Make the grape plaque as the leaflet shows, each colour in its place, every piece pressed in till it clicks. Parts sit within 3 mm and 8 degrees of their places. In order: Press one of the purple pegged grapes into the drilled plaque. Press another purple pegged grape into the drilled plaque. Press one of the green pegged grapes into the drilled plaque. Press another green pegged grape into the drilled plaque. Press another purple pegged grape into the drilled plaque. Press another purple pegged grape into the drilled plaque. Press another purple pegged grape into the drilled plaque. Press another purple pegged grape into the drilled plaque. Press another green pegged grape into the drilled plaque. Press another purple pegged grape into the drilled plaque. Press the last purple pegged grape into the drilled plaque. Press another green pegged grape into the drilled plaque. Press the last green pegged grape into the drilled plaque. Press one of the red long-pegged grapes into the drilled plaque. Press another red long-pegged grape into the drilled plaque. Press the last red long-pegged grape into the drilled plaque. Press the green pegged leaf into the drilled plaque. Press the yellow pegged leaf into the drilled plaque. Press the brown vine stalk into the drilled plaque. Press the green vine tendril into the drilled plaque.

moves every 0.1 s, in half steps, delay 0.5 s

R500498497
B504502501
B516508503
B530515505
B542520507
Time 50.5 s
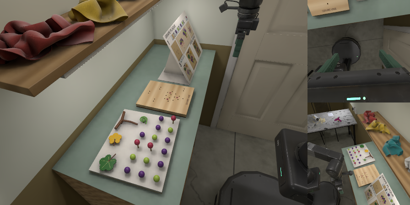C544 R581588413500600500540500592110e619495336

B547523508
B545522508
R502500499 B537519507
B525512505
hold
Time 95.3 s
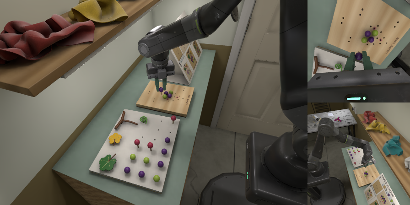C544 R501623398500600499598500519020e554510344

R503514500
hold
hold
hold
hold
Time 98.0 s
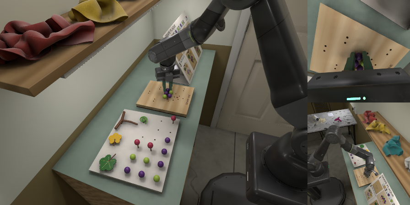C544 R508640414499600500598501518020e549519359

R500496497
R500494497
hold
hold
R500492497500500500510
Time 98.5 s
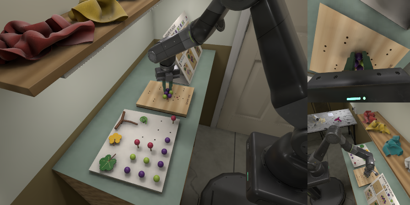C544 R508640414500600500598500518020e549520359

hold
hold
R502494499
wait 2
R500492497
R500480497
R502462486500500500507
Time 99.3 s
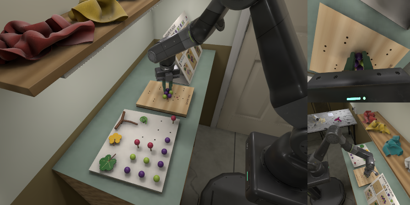C544 R508640414500600500598500518020e549519358

R501446469
R498450437
R496474408
R494494390500498500500
R494498384
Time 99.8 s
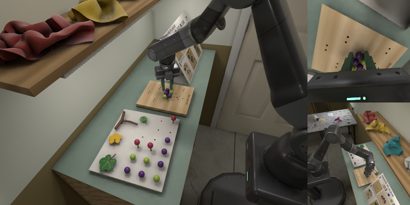C544 R508637414500600500598500518030e550518358

R496498383498498501500
R494498384498498501500
R495500386500498500500
R495500386500498500500
R495498386
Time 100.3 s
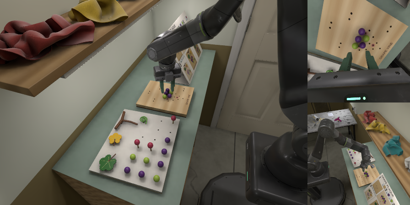C544 R507629396500600500598500518037e555510345

R495498386498496501500
R495502391
R495510401
R496518428
R498524463
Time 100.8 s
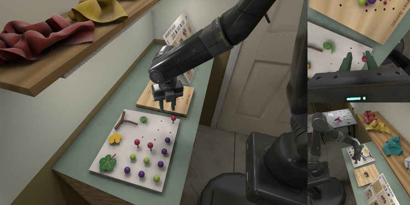C544 R505629365500600501598500520037e559504329

R498520488
R502510499
R503502500
hold
hold
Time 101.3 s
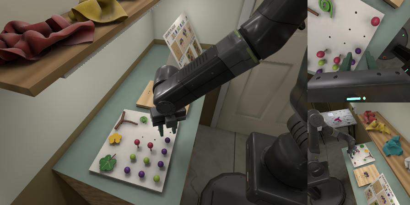C544 R504632338500600501598500522037e559502317

hold
hold
R503500503
hold
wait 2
R502504499500498500500
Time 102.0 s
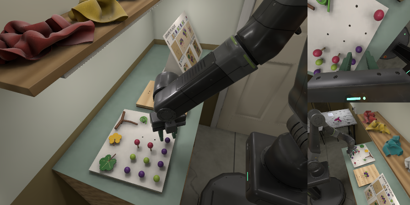C544 R504634338500600500598500522037e558503317

R503512500
R503522500
R501526502
R500522500
R502516499
R503508500
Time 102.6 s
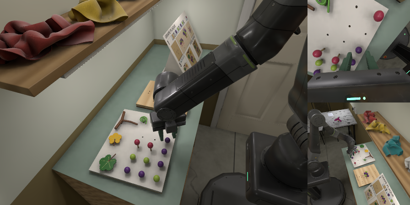C544 R504635338500600500597500522037e557503317

R503502500
hold
R502498499500500500464
hold
hold
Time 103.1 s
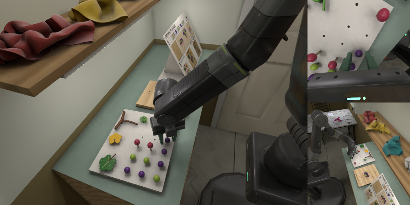C544 R504640338500600500597500522037e553505317

hold
hold
hold
hold
R501488502
R501474502
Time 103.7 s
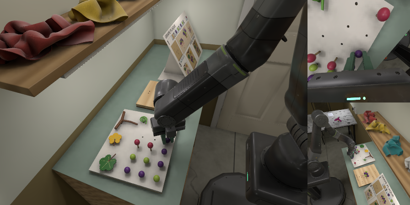C544 R504640338500600500597500522020e552505317

R503450500
R503432503
R504428527
R505440557500502500500
R508464583
R509486598502502499500
R509500603502504499500
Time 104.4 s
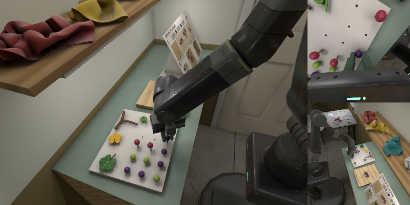C544 R504635338500600500597500522020e557503317

R509500603
R509500603500502500500
R510500602
R510500602502502499500
R509500598503504500500
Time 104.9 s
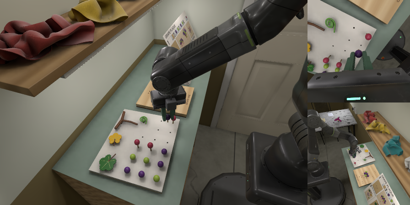C544 R505622357500600500598500521020e564501325

R508512581
R506524559
R503528533
R502524512
R503514500
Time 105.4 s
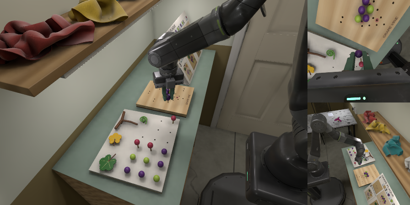C544 R507623382500600499598500519020e560504336

hold
hold
hold
hold
hold
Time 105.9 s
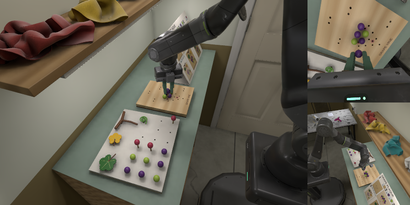C544 R508628396500600500598500518020e556509345

R500498497
hold
R500498497
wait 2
R502510499
R502520499
R502528499
R502528499
R502524499
R502520499
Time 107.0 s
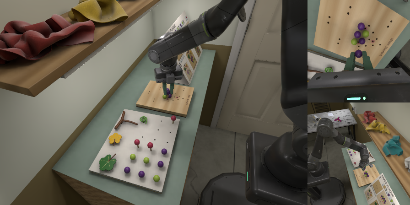C544 R508629396500600500598500518020e556509345

R502522499
R502526499
R500526497
R503520497
R500520497
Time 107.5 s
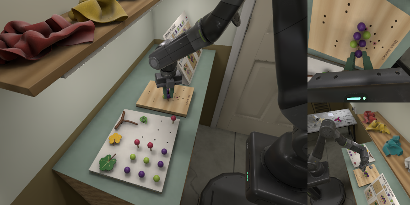C544 R508636396500600500598500518020e552512347

hold
hold
R500506497
R500496497
R502494499
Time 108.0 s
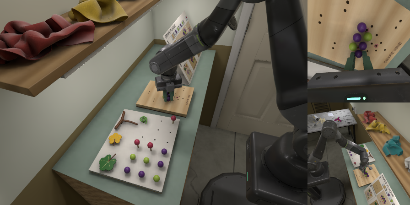C544 R508640396499600501598501518020e550514348

hold
R502492499
hold
hold
R503494497500502500510
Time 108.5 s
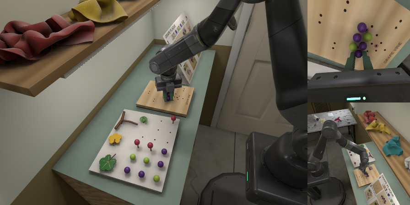C544 R508640396500600500598500518020e550514348

hold
hold
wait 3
R502498499
R502488499
R500472497500498500507
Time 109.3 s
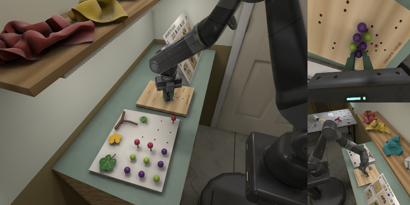C544 R508640396499600500598501518023e551513348

R500456490500494500500
R499450480500490500500
R497462471500478500500
R498482466500466500500
R497496461500462500500
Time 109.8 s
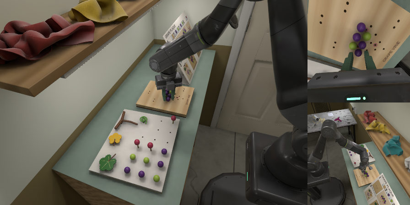C544 R508637396500600500599500517036e551513348

R497498458500462500500
R496498457500462500500
R496498457500462500500
R496498457500462500500
R498498456500462500500
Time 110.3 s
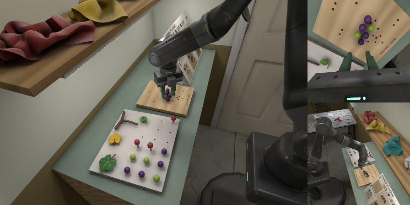C544 R507629389500600500593500536037e556508342

R498498456500462500500
R498498456500462500500
R496500457500462500500
R496500457500462500500
R498498456500462500500
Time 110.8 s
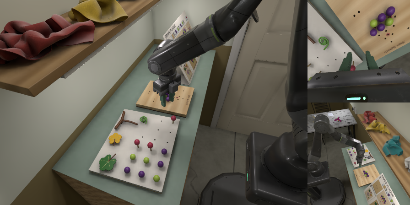C544 R506629378500600500575500566037e557506336

R499498457498462501500
R497498458498462501500
R497500458500462500500
R496498457500462500500
R496498457500462500500
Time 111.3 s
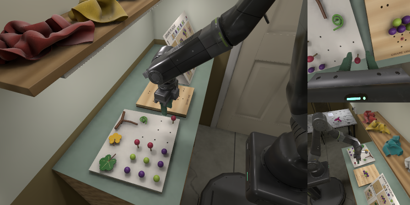C544 R505629367500600500547500588037e558504330

R496498457500462500500
R498500456500462500500
R498500456500462500500
R497498458498462501500
R497498458498462501500
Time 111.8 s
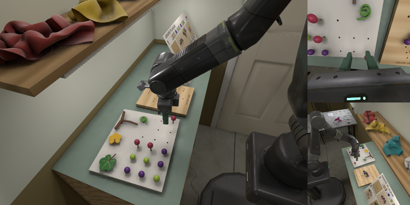C544 R504629356500600500513500599037e559503325

R497498458500462500500
R496500457500462500500
R496500457500462500500
R497498458500462500500
R497500461500462500500
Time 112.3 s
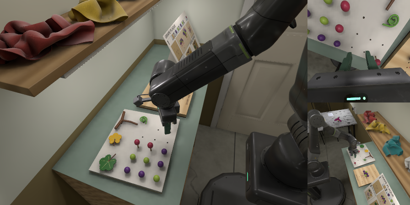C544 R502629344500600500478500597037e560502320

R498506466498466501500
R499514473498472501500
R501520482500484500500
R500524490
R502516496
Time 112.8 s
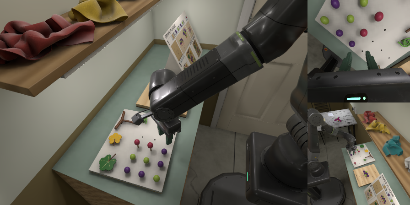C544 R501629333500600500445500584037e560501315

R503506500
hold
hold
hold
hold
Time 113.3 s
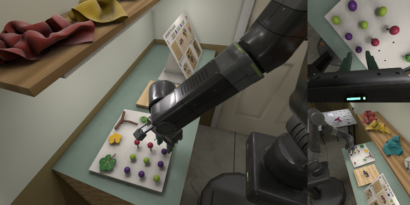C544 R501634327500600500432500573037e557503312

R501498502
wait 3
R501506502
R501512502
R501520502
R503526500
R502524499
R502516499
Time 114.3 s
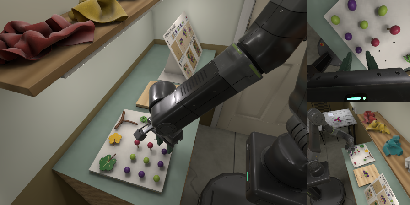C544 R501634328500600500432500573037e556503312

R503508500
hold
hold
R503498500500500500464
hold
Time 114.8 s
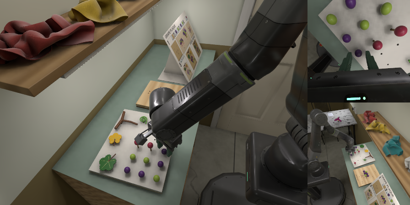C544 R500640328500600500432500573037e552505312

hold
hold
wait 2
R500496500
R500486500
R501470502
